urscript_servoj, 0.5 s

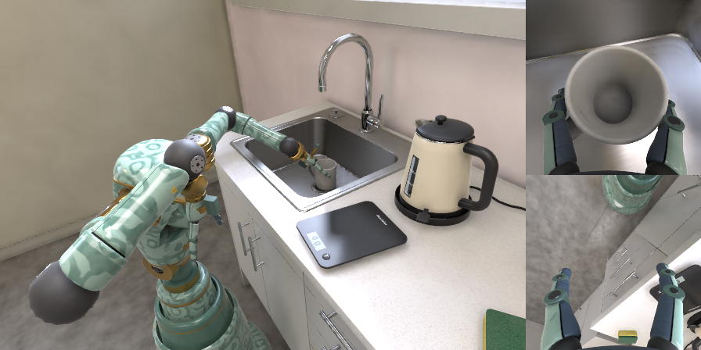R joints 131 55 -82 120 126 -109 -17, 289 -159 1076, 0 0 -100, 0 100 0, 83, tips 0 -50 96, 0 49 97. L joints 98 105 -116 107 36 -34 156, 343 514 814, 62 37 -69, 51 -86 0, 83, tips 0 50 96, 0 -49 97. Torso joints 287. Camera 616 -539 1508, -38 75 -54, 92 37 -13
servoj([2.2811, 0.9605, -1.4320, 2.0991, 2.2004, -1.9048, -0.2978]) # right
rq_move(0) # right
set_thumb([0.000, -0.050, 0.096]) # right
set_index([0.000, 0.049, 0.097]) # right
servoj([1.7095, 1.8340, -2.0201, 1.8617, 0.6223, -0.5922, 2.7202]) # left
rq_move(0) # left
set_thumb([0.000, 0.050, 0.096]) # left
set_index([0.000, -0.049, 0.097]) # left
set_torso([0.287])

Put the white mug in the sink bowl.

servoj([1.6918, 1.9452, -1.9092, 2.0032, 0.6820, -0.6858, 2.6403]) # left
set_thumb([0.000, 0.049, 0.096]) # left
set_index([0.000, -0.050, 0.097]) # left
